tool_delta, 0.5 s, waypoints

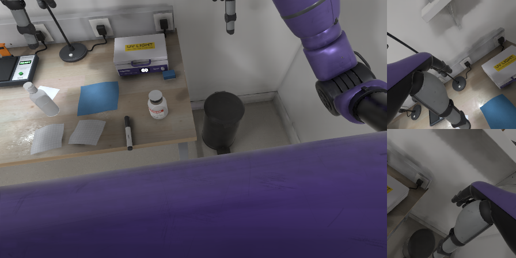R 108 436 749, 0 100 0, -15 0 99, 168, tips 26 -18 216, 37 182 218, 7 183 219, -22 184 213, -49 181 180. L -462 385 612, 0 100 0, 16 0 -99, 168, tips 26 19 216, 41 -182 218, 11 -183 219, -18 -70 117, -38 -67 109. Camera 663, 0 86 51, 100 0 0

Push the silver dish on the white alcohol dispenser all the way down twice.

R500500500 L538533509501500521473t500485501i501522501m500520500r501500498l501498495
